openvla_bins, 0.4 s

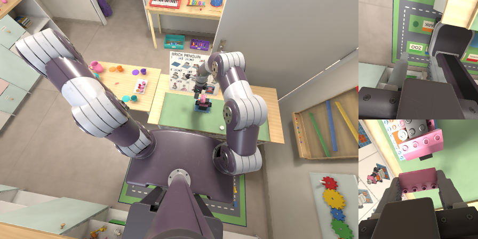R 131 -190 865, -1 35 94, -30 89 -34, 62. L -335 -24 749, 0 37 93, 99 16 -6, 36. Base. Camera 898, 0 -36 -93

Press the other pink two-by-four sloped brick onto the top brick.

177 144 111 127 119 107 142 128 128 128 128 128 128 97 128 128 128
